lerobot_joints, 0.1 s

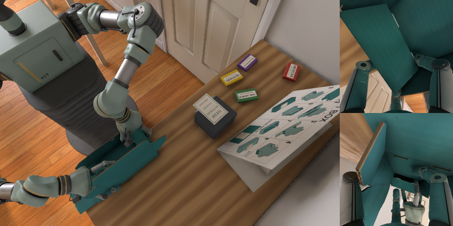R joints 68 36 -57 93 -108 71 53, 596 -60 40, 27 74 -61, -91 41 9, 74, tips 0 -45 147, 35 27 147, -39 22 146. L joints 112 22 -114 101 -112 90 -44, 528 112 23, 20 12 -97, -2 -99 -13, 42, tips 0 42 146, 18 -14 143, -18 -13 143. Torso joints 204. Base. Camera 854 57 804, -37 23 -90, 65 76 -7
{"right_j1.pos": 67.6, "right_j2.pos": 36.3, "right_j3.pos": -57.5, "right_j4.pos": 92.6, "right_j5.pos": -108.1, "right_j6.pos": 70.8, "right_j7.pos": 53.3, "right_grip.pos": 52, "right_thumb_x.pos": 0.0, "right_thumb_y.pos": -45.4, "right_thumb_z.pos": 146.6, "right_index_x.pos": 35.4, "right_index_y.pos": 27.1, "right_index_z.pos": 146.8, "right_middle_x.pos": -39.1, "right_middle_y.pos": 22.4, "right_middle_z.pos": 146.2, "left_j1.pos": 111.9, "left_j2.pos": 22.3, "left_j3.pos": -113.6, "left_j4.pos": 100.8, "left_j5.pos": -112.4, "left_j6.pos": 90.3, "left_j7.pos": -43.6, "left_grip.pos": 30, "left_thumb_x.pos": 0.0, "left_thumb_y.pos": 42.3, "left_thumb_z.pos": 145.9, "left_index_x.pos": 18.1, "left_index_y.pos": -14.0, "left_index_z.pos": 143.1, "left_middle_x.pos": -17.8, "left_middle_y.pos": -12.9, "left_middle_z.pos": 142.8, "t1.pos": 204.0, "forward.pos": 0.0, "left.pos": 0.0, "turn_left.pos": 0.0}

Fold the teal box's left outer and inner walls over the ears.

{"right_j1.pos": 65.5, "right_j2.pos": 36.2, "right_j3.pos": -57.8, "right_j4.pos": 93.0, "right_j5.pos": -109.9, "right_j6.pos": 68.1, "right_j7.pos": 53.3, "right_grip.pos": 67, "right_thumb_x.pos": 0.0, "right_thumb_y.pos": -42.1, "right_thumb_z.pos": 146.0, "right_index_x.pos": 78.3, "right_index_y.pos": 14.1, "right_index_z.pos": 140.8, "right_middle_x.pos": -39.5, "right_middle_y.pos": 22.5, "right_middle_z.pos": 146.2, "left_j1.pos": 110.1, "left_j2.pos": 28.1, "left_j3.pos": -110.4, "left_j4.pos": 103.5, "left_j5.pos": -112.2, "left_j6.pos": 85.6, "left_j7.pos": -42.9, "left_grip.pos": 18, "left_thumb_x.pos": 0.0, "left_thumb_y.pos": 18.3, "left_thumb_z.pos": 138.9, "left_index_x.pos": 9.1, "left_index_y.pos": -4.0, "left_index_z.pos": 137.1, "left_middle_x.pos": -8.8, "left_middle_y.pos": 2.1, "left_middle_z.pos": 135.8, "t1.pos": 203.5, "forward.pos": 0.0, "left.pos": 0.0, "turn_left.pos": 0.0}
